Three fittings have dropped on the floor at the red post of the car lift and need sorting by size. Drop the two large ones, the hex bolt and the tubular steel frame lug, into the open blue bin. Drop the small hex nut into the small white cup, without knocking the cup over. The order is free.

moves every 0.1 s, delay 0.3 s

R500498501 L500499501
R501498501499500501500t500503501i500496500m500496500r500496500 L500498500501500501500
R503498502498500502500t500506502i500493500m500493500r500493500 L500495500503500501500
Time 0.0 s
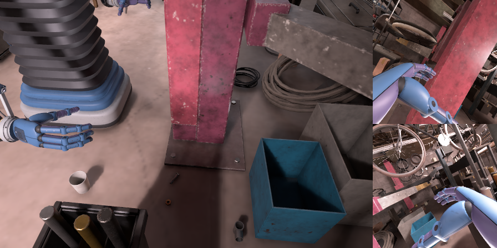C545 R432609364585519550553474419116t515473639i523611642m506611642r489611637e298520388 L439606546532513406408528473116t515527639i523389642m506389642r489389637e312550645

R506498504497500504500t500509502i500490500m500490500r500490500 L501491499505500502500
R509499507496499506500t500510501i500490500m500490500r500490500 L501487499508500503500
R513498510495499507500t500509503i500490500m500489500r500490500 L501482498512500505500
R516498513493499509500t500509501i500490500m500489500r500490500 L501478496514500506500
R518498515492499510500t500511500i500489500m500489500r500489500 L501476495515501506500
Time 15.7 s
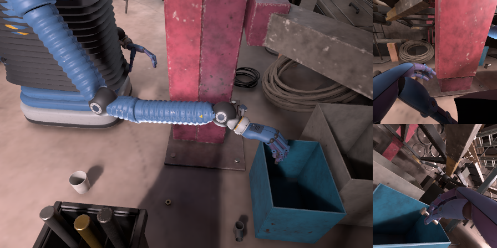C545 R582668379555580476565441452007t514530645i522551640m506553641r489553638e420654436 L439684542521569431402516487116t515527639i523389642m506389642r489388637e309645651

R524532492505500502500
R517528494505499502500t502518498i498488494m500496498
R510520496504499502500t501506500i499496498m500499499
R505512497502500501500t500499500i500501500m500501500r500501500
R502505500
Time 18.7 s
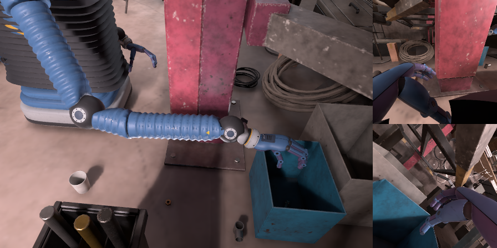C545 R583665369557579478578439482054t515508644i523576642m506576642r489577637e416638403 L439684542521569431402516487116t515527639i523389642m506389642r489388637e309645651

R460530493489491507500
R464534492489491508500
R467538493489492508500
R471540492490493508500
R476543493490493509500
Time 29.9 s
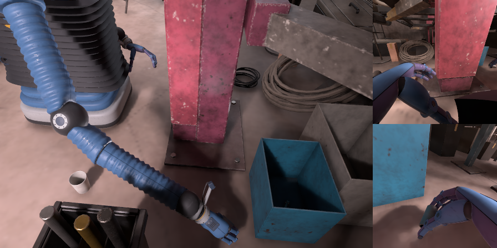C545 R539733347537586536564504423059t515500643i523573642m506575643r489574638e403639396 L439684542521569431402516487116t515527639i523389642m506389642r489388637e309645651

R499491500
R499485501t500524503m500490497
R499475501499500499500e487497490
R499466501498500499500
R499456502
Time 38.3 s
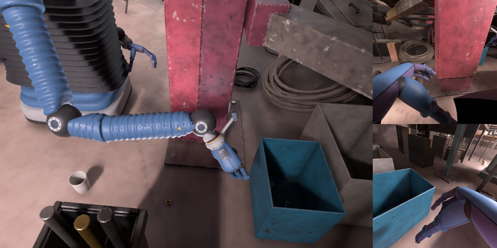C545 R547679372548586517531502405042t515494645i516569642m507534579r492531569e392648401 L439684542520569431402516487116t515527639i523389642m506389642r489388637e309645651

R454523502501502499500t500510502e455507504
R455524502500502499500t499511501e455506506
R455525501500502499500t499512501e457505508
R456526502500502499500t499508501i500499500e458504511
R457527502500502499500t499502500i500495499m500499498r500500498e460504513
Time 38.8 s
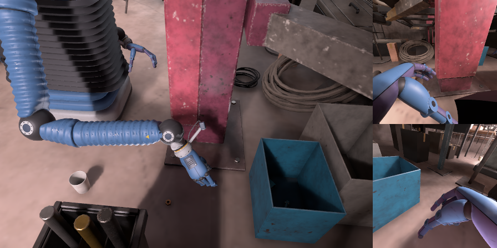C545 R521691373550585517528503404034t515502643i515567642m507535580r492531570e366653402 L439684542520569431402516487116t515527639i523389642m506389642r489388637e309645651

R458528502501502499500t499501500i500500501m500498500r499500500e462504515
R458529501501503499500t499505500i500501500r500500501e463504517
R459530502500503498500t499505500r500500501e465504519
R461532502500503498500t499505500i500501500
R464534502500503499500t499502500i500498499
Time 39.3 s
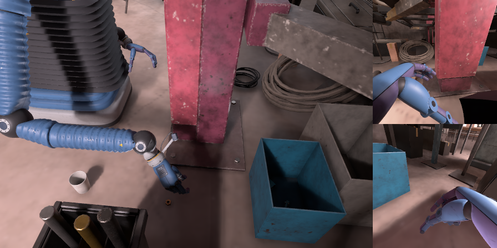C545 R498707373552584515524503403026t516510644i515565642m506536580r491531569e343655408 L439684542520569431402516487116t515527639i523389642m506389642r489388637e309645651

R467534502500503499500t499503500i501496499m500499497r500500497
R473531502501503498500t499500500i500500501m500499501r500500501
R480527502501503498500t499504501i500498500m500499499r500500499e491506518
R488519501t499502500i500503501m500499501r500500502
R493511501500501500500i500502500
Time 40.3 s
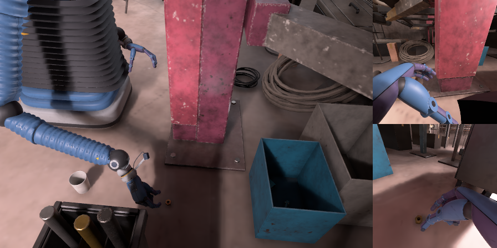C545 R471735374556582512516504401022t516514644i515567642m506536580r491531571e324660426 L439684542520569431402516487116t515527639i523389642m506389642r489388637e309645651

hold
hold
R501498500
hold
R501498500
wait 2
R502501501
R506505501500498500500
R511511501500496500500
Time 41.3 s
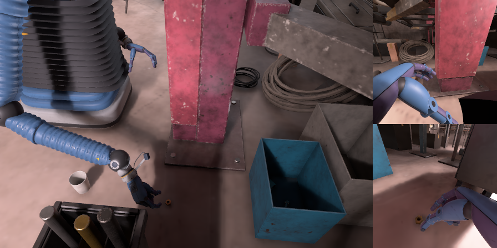C545 R471735374556582512516504401022t516514644i515567642m506536580r491531571e324660426 L439684542520569431402516487116t515527639i523389642m506389642r489388637e309645651

R515516501499495500500
R515520502499495500500
R514519502500495500500
R509514501500496500500
R505508501500497500500
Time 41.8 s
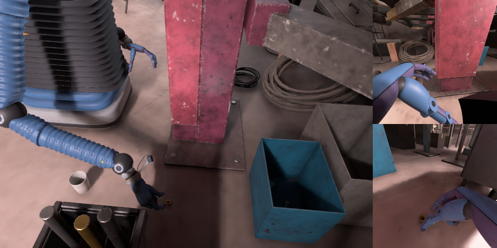C545 R476741375556582515520504402022t516514644i515567642m506536580r491531571e329661424 L439684542521569431402516487116t515527639i523389642m506389642r489388637e309645651

R501503500
hold
hold
Rt499504500i500499500r500500499
Rt499509501i500494499m501498497r500501497
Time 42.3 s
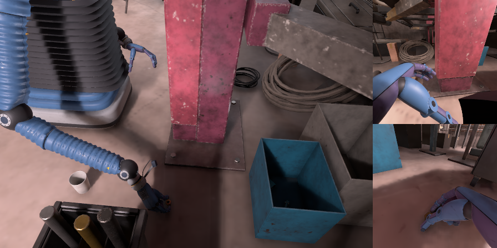C545 R480747375555582518527503404022t516514644i516565641m506536580r491531571e335661422 L439684542521569431402516487116t515527639i523389642m506389642r489388637e309645651

Rt499515501i500489497m501500496r500500496
Rt500516501i501487497r500500496
R500500503t499514500i501487497m500500496r500501496e501497495
R501498501t498515500i501490498m500500496r500501496e501498495
R501496501m500500496r500501497e501499499
R500493501i501489497m500500496r500501497e499500500
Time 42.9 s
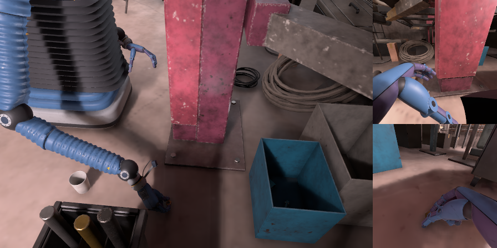C545 R480748375555582518527503404011t517522645i516559639m507537578r491532567e335661422 L439684542520569431402516487116t515527639i523389642m506389642r489388637e309645651

R500486500t500514499i501488496r500501497
R499480500t500508499i500491497m500500496r500501497
R500475500t500503500i500495499m501500496r500501497
R500475500r500502498
R500483500m500500496
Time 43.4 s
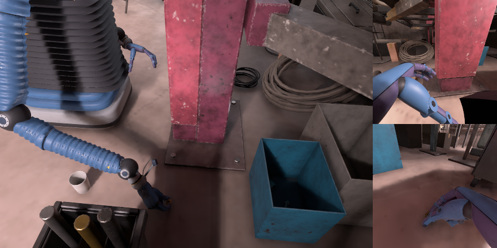C545 R480745376554582518527504404009t516524645i516559641m506538574r491534561e334660420 L439684542520569431402516487116t515527639i523389642m506389642r489388637e309645651

Rt499506500i500493498
hold
Ri501494498m501499498
R499497500
R495494501
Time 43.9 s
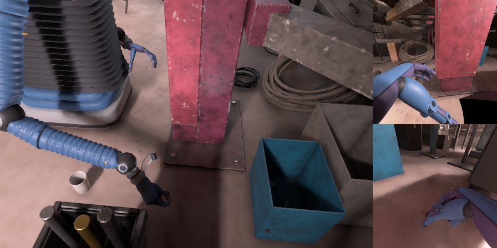C545 R480736376554582518527504404011t516523645i515559642m506538571r491536558e331658418 L439684542521569431402516487116t515527639i523389642m506389642r489388637e309645651

R490491502499502500500
R481487504499504500500e481501513
R472485506499505499500e472499517
R461484508499505499500e463497523
R453484510499506499500t500509500i501492497m500499497e457495528
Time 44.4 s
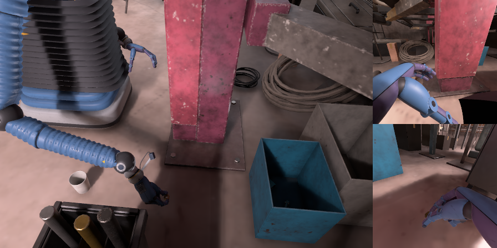C545 R478735376555582517526503403011t516523645i515559642m507538570r491536558e328658419 L439684542521569431402516487116t515527639i523389642m506389642r489388637e309645651

R449486511499506499500t500511500i501490497e455492529
R448488511499505499500t500512500i501489496e455490530
R447490511500505499500t500514499i501487495e456487530
R446492511500505499500t500516499i502486494m500499497e457485531
R447492511500504499500t500517499i502485494
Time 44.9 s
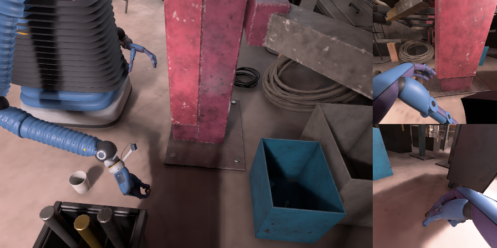C545 R456727380557582510516501401010t517523645i516559641m507538569r491536558e308655431 L439684542520569431402516487116t515527639i523389642m506389642r489388637e309645651

R446494511501504500500
R446495511501504500500e462479530
R446496511500504500500t500514500i501488495e461472518
R447497511500504500500t500512500i501489496e461467509
R447498512500505500500t499506500i500494498e462462501
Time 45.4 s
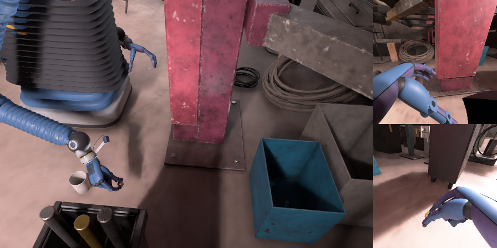C545 R427723385558581506507502400009t517523645i516558641m506537568r491536558e284646447 L439684542520569431402516487116t515527639i523389642m506389642r489388637e309645651

R447500512500505501500e465464504
R449501510500505501500e470466504
R455503510500504501500m501499499e476469500
R464502508500503501500e483477502
R475503505500503502500e490487504
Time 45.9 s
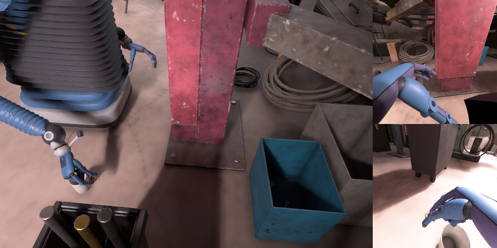C545 R398723391558582501499502400010t517523644i515559641m506537568r491536558e263628453 L439684542521569431402516487116t515527639i523389642m506389642r489388637e309645651

R485502503e495493500
R493500502499501501500e497494494
Re499496491
hold
hold
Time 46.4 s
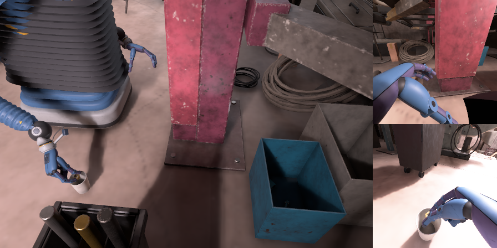C545 R381725394556583497492502400010t517523644i515559641m507537568r491536558e254617454 L439684542521569431402516487116t515527639i523389642m506389642r489388637e309645651

hold
R500498500
hold
Rt499504500i500497499m500500499
Rt499500500i500499500m500500499
Rt500499500i500501500m500499500
Rt500499500m500499500
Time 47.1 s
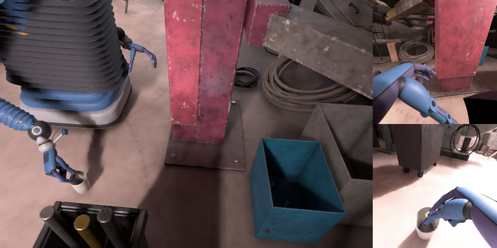C545 R380725395555583496492501400010t517523644i515559641m507537568r491536558e254616452 L439684542521569431402516487116t515527639i523389642m506389642r489388637e309645651

Rt500499500i500501500
Rt499497500i500504500m500500502r500498503
Rt498495500i500506501m500498506r500498506
Rm500500505r500498507
Rt498497500m500498508r500499507
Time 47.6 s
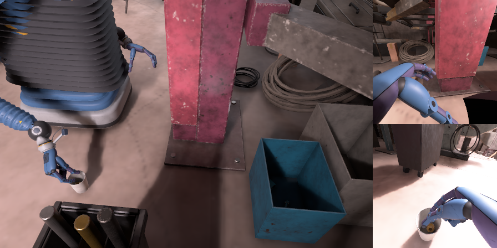C545 R380725395555583496492501400013t518521645i515561642m506537568r491536558e254616452 L439684542521569431402516487116t515527639i523389642m506389642r489388637e309645651

Ri500501500r500498506
R500497500t498497500i500503500
R499492500t498495500i500507500m500499504r500499502
R497485500t498494499i500507500
R495478500m500500503r500500501e491484494
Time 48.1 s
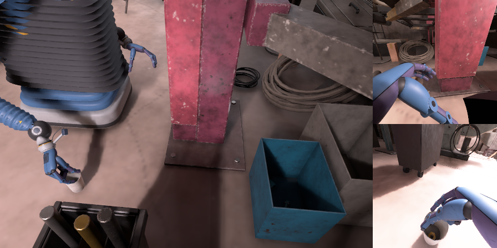C545 R380725395555583496492501400021t517515645i515566642m506535576r491532569e254616452 L439684542521569431402516487116t515527639i523389642m506389642r489388637e309645651

R493471501m501500503e488478494
R490464501e485472496
R487461501e483467497
R485461501m500500502e483465498
R486463501e486467499
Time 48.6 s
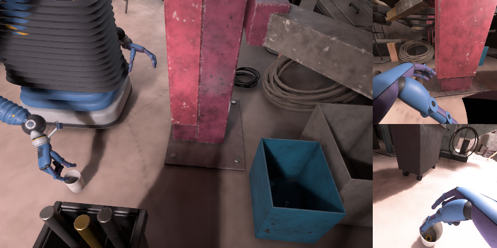C545 R377714395555583496492501400030t516509644i515574642m506534578r491532570e250609450 L439684542521569431402516487116t515527639i523389642m506389642r489388637e309645651

R488468501e489471499
R492476501
R494484500
R497490500
hold
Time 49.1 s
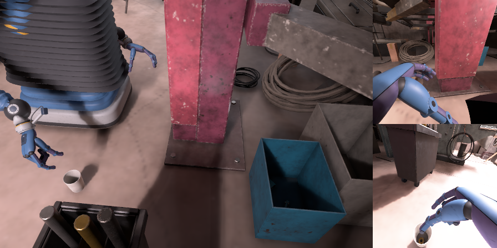C545 R370695395555583496492501400030t516509644i515574642m506534579r491532571e242590449 L439684542521569431402516487116t515527639i523389642m506389642r489388637e309645651

hold
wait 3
R499499500
hold
hold
hold
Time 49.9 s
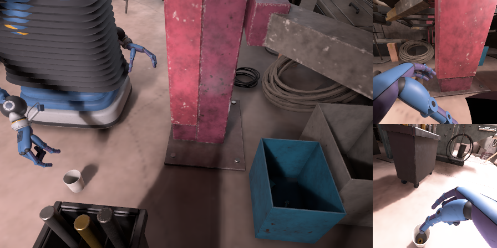C545 R369692395555583496492501400030t516509644i515574642m506534579r491532571e240586449 L439684542521569431402516487116t515527639i523389642m506389642r489388637e309645651

hold
hold
hold
hold
hold
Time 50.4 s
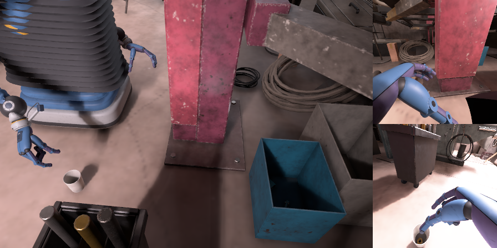C545 R369692395555583496492501400030t516509644i515574642m506534579r491532571e240586449 L439684542521569431402516487116t515527639i523389642m506389642r489388637e309645651

hold
hold
hold
hold
hold
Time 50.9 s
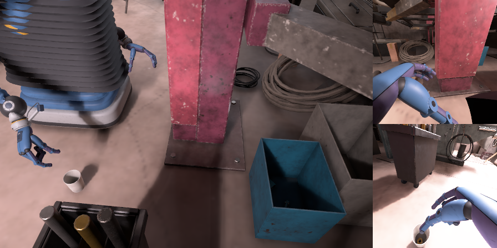C545 R369692395555583496492501400030t516509644i515574642m506534579r491532571e240586449 L439684542521569431402516487116t515527639i523389642m506389642r489388637e309645651

done
